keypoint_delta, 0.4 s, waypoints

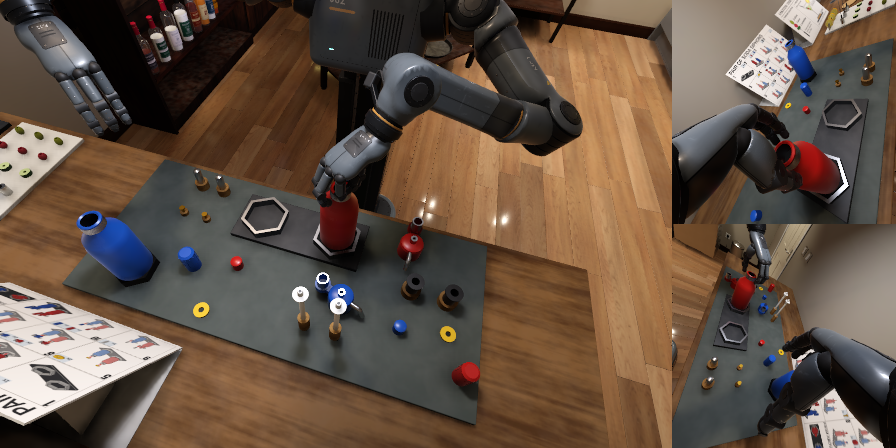R -400 396 512, -1 100 -1, 68 0 -73, 96, tips 17 -13 122, 29 106 123, 6 107 125, -18 107 121. L 29 492 408, 0 100 -1, 84 0 54, 55, tips 17 -11 124, 27 -82 125, 6 -82 125, -13 -41 66. Base. Camera 704, 3 83 55, 100 -4 0

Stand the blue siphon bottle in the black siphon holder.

R500500500t500500500i500500500m500500500r500500500 L500462500503499502496500497t500499500i500499500m500500500r500500500 B500500500
